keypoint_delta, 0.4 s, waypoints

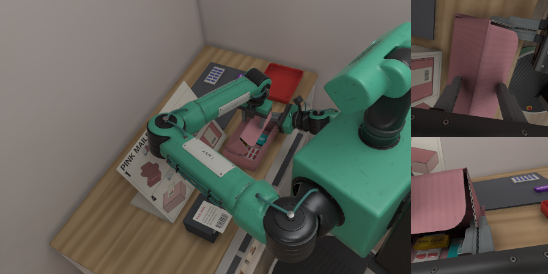R 76 1138 959, -86 23 46, 47 -1 88, 1. L 25 1074 882, -9 99 5, 88 10 -47, 56. Base. Camera 1232, -11 79 61, 99 14 0

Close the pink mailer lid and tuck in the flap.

R501500500501500503497501495 L497508502489498506509500495 B500500500
